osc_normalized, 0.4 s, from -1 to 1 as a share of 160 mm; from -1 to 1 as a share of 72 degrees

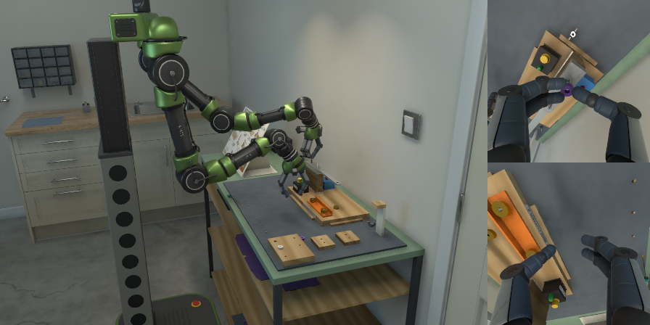R 532 -196 103, -1 0 -100, -97 24 1, 38, tips 0 -28 145, 12 27 147, -12 27 147. L 693 -12 168, -5 -5 -100, 87 49 -7, 8, tips 0 13 129, 12 -11 131, -12 -13 131. Base. Camera -47 -1613 778, 24 91 -34, 96 -27 -3

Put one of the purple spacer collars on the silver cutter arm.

[0.000, 0.000, 0.000, 0.000, 0.000, 0.000, 0.40, 0.000, 0.000, 0.000, 0.000, 0.000, 0.000, 0.000, 0.000, 0.000, 0.001, -0.003, -0.054, 0.000, 0.000, 0.000, 1.00, 0.000, 0.000, 0.000, 0.000, 0.000, 0.000, 0.000, 0.000, 0.000, 0.000, 0.000, 0.000]
